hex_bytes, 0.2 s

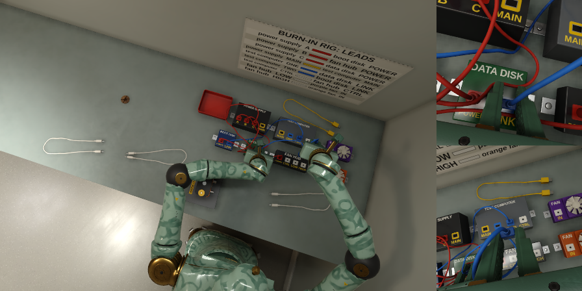R 354 997 196, 20 82 53, 94 0 -35, 16. L 190 1230 215, 17 82 54, 95 0 -31, 16. Base. Camera 1272, 1 98 19, 100 -1 0

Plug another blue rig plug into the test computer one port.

800800800800800800FFF7FB7FC7FD800800800FFF800800800
